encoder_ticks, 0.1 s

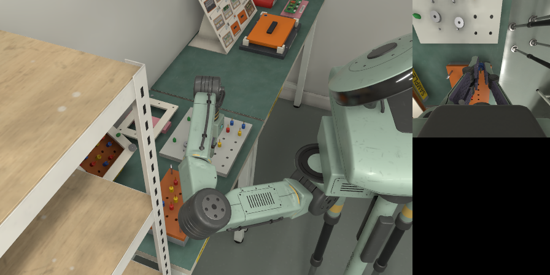R joints -40 108 65 125 -119 -98 17, 525 -162 120, 0 -1 -100, -95 32 0, 10. Torso joints 569. Base. Camera 451 755 1094, 6 -71 -71, -100 -8 0
1591,3274,2787,3476,689,931,2244,10,569,0,0,2048

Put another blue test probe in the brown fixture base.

1535,3241,2789,3444,723,892,2333,0,569,0,0,2048
